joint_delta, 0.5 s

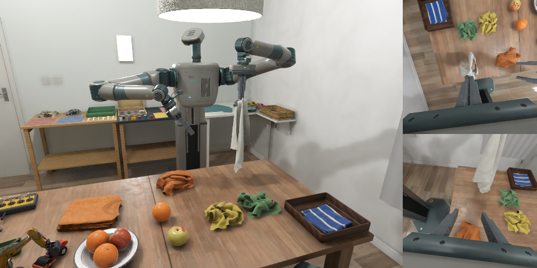R joints 80 61 -84 127 100 -58 -26, 480 -155 307, 2 58 -81, 100 -4 0, 70. L joints 110 31 -85 107 111 -99 78, 532 114 486, 0 0 -100, 0 -100 0, 2. Torso joints 785. Base. Camera 1727 -461 712, -91 27 -32, 28 96 0

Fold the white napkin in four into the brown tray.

R427439498427493578429500 L495502498500494503498498 B500500500
